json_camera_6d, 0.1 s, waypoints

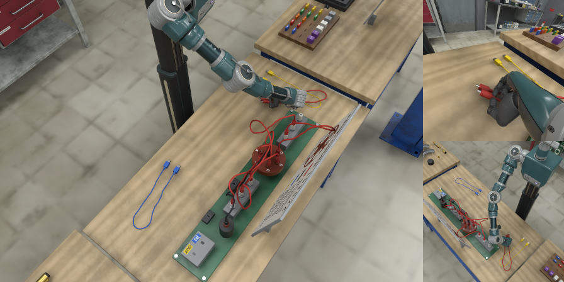R 273 -178 1726, -39 47 80, 6 -85 53, 0, tips 18 37 106, 19 54 107, 7 44 66, -10 40 59, -21 40 53. Base. Camera 2181, -5 -53 -85
{"arm": {"position": [0.273, -0.178, 1.726], "rotation": [-0.920, -0.256, -0.298, 0.065, -0.847, 0.528], "gripper": 0.000, "thumb": [0.018, 0.037, 0.106], "index": [0.019, 0.054, 0.107], "middle": [0.007, 0.044, 0.066], "ring": [-0.010, 0.040, 0.059], "little": [-0.021, 0.040, 0.053]}, "base": [0.000, 0.000, 0.000]}

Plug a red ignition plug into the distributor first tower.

{"arm": {"position": [0.273, -0.176, 1.727], "rotation": [-0.919, -0.258, -0.298, 0.065, -0.845, 0.531], "gripper": 0.000, "thumb": [0.020, 0.053, 0.095], "index": [0.023, 0.038, 0.096], "middle": [0.007, 0.044, 0.063], "ring": [-0.010, 0.041, 0.057], "little": [-0.021, 0.041, 0.052]}, "base": [0.000, -0.001, 0.000]}
